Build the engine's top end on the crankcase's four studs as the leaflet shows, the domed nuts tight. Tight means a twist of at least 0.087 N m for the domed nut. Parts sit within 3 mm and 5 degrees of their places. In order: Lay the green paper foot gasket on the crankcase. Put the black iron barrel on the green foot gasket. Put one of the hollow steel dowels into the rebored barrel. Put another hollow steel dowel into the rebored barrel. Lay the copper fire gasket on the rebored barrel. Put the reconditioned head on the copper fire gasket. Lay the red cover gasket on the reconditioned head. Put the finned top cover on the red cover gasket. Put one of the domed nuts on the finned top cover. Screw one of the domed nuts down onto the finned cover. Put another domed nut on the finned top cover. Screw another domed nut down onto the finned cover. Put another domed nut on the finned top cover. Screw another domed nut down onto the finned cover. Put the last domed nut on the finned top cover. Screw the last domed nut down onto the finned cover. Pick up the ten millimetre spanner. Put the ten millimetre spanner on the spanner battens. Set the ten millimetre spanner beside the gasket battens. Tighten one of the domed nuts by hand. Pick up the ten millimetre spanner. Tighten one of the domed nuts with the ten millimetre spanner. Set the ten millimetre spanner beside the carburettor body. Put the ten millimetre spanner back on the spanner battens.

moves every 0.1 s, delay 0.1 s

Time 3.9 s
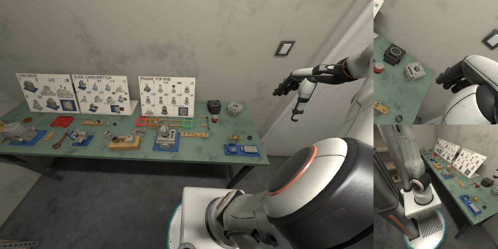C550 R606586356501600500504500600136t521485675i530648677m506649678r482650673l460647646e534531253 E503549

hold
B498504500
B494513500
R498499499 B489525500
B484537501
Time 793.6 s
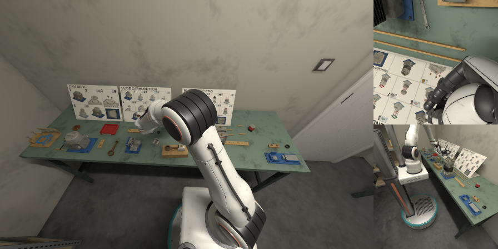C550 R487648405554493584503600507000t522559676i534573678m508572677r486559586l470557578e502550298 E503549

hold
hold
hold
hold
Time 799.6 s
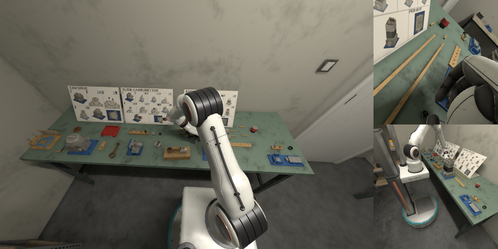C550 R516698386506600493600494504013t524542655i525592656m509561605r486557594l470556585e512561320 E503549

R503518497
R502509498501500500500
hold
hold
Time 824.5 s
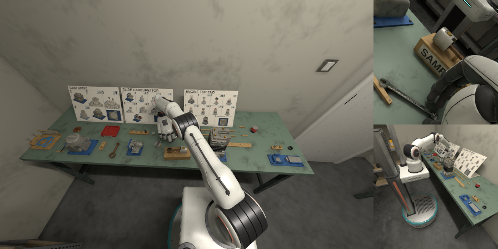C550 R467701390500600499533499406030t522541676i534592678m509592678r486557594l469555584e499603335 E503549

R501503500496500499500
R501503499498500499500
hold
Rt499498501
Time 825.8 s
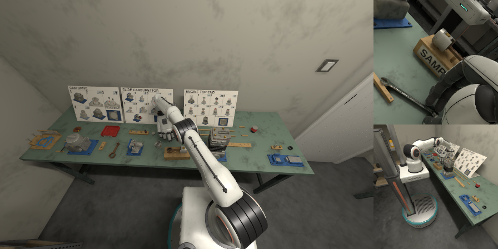C550 R466701390501600495533494406018t522545677i534584678m509583678r486557594l469555584e499613336 E503549

Rt500507499i500495500m500495500
Rt500507499i500495500m500501500
Ri500495500m500502500
Rt500505500i500495500
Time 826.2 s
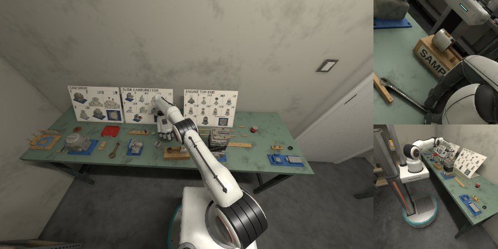C550 R466702390501600494533494406006t522551677i534578678m509580678r486557594l469555584e499613337 E503549

Rt500505500i500499500
Rt500502499i499498499m500499500
Rt500506498i499497498m500497499r500501498l501501498
Rr500500496l501501496
Rt500507498i499496499r500500496
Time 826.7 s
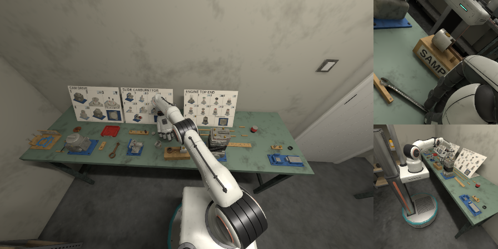C550 R466702390502600494533494406004t522553677i534576678m509580677r486557593l470556583e499613336 E503549

Rr500500496l501501496
Rr500500496l501501497
Ri500498499r500500496l500501497
Rr500501496l500501497
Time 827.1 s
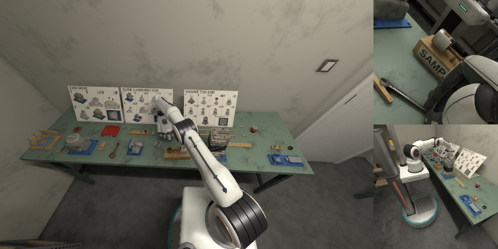C550 R466702390502600494533494406002t521553676i533575678m509579677r486557587l470557578e499613337 E503549

hold
Rr499501497l500501498
hold
R502501498r499502498
R502499498
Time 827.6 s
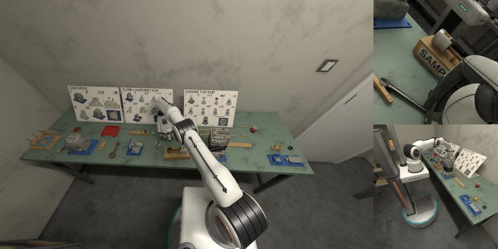C550 R466702390502600494533494406002t522554676i534575678m509579677r486558583l469558575e499613337 E503549

hold
R501499499
R501499499
hold
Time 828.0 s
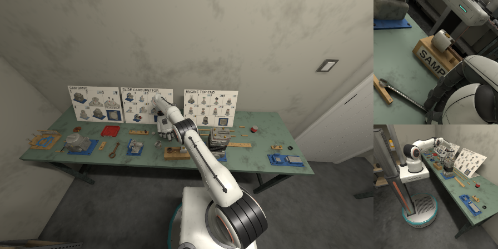C550 R467701390502600493533493406001t521555676i534575678m509579677r485560582l469558575e499613337 E503549

Rt501503499i499497499m499498499
hold
hold
R501498498
R501496499
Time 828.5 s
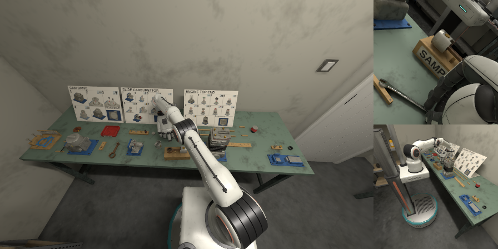C550 R467701390502600493533493406001t522555676i534575678m508579677r485560582l469558575e499613336 E503549

hold
Rt500504499m500497499r500501499l501500499
Ri500499500
Rr500501498
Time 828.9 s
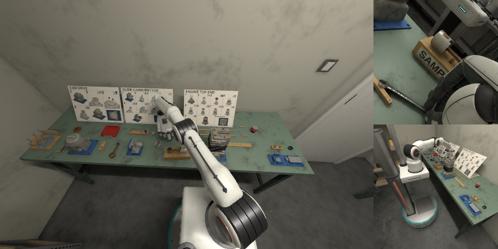C550 R467701390502600493533493406000t522556676i533574677m508579677r486560582l469558575e499613336 E503549

Rl500501499
R501499498m500496498
hold
hold
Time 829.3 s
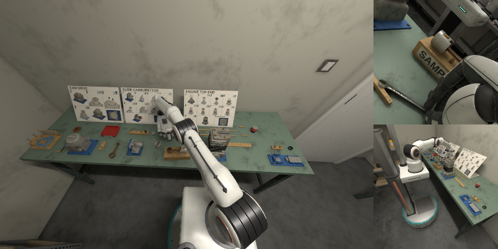C550 R467701390502600493533493406000t522556676i534574678m509579677r486560581l469559573e499613336 E503549

R501497499
R501496499
R501495499
R501496498
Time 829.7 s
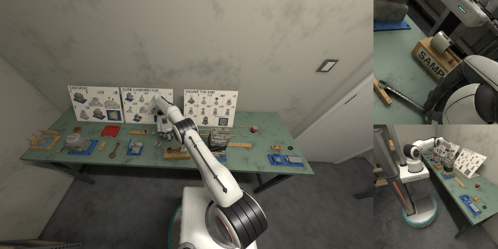C550 R467700390502600493533493406000t522556676i534574678m509579677r486560581l469559573e499612336 E503549

R501497499
R501498499
hold
Rm500496498
hold
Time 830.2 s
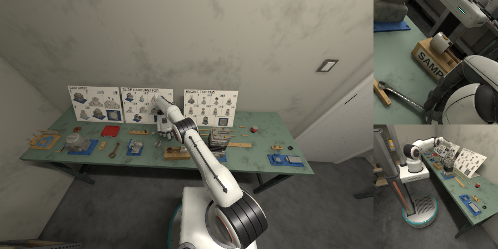C550 R467699390502600493533493406000t522556676i534574677m509579677r486560581l469559573e499612336 E503549

hold
R501501498
R501504498
R501504499
R501503499
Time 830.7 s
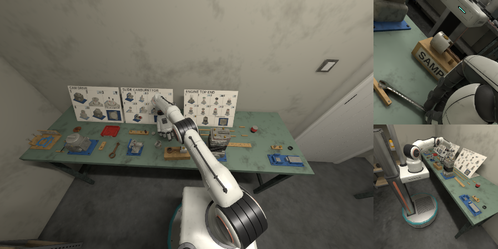C550 R467700390502600493533493406000t522556676i534574677m509579677r486560581l469559573e499612336 E503549

hold
hold
hold
Rt500502500m500498499
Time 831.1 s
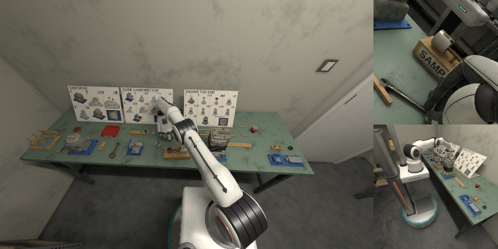C550 R467701390502600493533493406000t522556676i534574677m509579677r486560581l469559573e499613336 E503549

Rt500501500m500499500
Rt500499500i500501500m500501500
Rt500498500i500502500m500502500
Rt500497500i500503500m500503500
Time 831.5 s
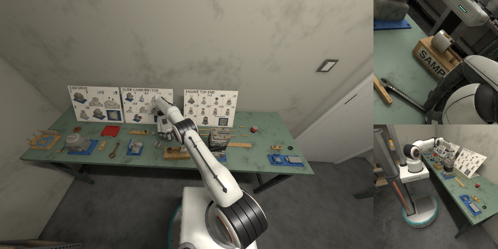C550 R467701390502600493533493406000t522555676i534574677m509579678r486560581l469559573e499613336 E503549

Rt500497500i500504500m500504500
Rt500492500i500513500m500508500r500499502l500499502
Rm500506500r500499505l501497507
Ri500509501r500498505l500498505
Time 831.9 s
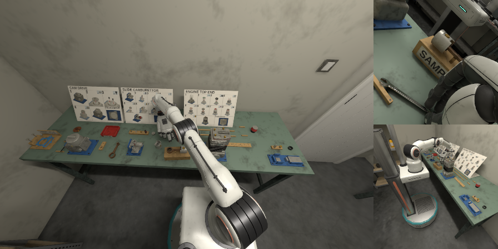C550 R467701390502600493533493406009t521551676i533579677m509584677r486560581l469559574e499613336 E503549

Rr500496506l502497505
R502499499501500500500t500499500r500497505l501498504
R502500498504500501500r500498505l501498504
R501500497507500502500
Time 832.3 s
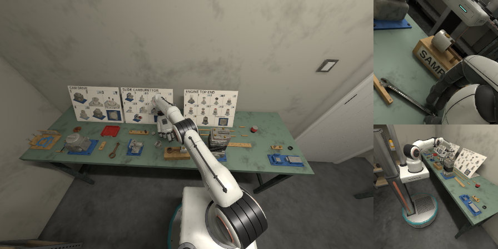C550 R467701390502600494533493406021t521546676i533588678m509588677r486556588l470555581e499612336 E503549

R501500496507500503500r500500503l500501502
R501500497505500503500t500498501r500501502
Rr500501502
Rl501500501
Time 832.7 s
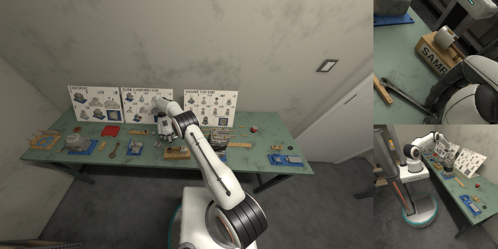C550 R467702390499600503533503406022t521545676i534588678m509588677r486556592l469555584e499598334 E503549

hold
Rt500501500
R501500499501500500500t500506500i500495500m500496501
R501501499503500501500
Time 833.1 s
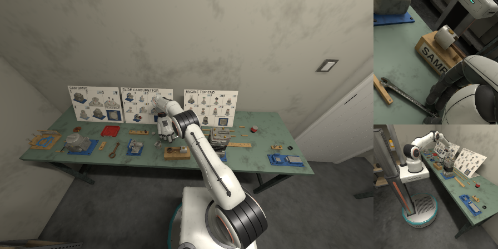C550 R467702389499600503533503406022t521544677i533588678m509588677r486557593l470555585e499598334 E503549

R501501498505500502500t500506500i500494500m500495500
R501501499505499502500t500506500i500493500m500494500
R501502499504499502500t500505500i500494500m500494500
R501502500502500501500t500505500i500493500m500495500
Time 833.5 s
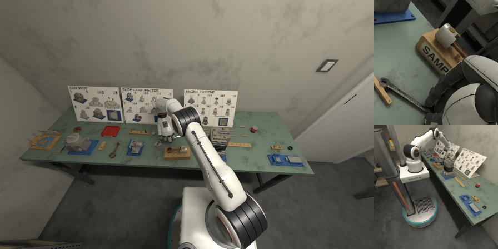C550 R467702390497600509533509406008t522552677i534581679m509581678r486557593l470555585e500592333 E503549

R501502500t500501499i500493499m500500499
Rt500504498i500499499m500497498
Rt500508497i499499499m500495498r500501498l500501498
Rt500509498r500500496l501500496
